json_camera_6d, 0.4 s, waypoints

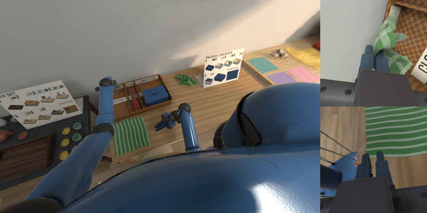R -20 145 708, -75 58 32, -41 -78 48, 12. L -398 -193 881, -26 -24 94, 24 92 30, 6. Base. Camera 1597, 0 -52 -85
{"right": {"position": [-0.020, 0.145, 0.708], "rotation": [-0.529, -0.228, -0.818, -0.405, -0.779, 0.479], "gripper": 0.012}, "left": {"position": [-0.398, -0.193, 0.881], "rotation": [0.934, -0.303, 0.188, 0.239, 0.923, 0.301], "gripper": 0.006}, "base": [0.000, 0.000, 0.000]}

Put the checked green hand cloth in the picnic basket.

{"right": {"position": [-0.020, 0.146, 0.708], "rotation": [-0.528, -0.228, -0.818, -0.406, -0.779, 0.479], "gripper": 0.012}, "left": {"position": [-0.404, -0.189, 0.920], "rotation": [0.934, -0.305, 0.184, 0.240, 0.921, 0.307], "gripper": 0.000}, "base": [0.000, 0.000, 0.000]}
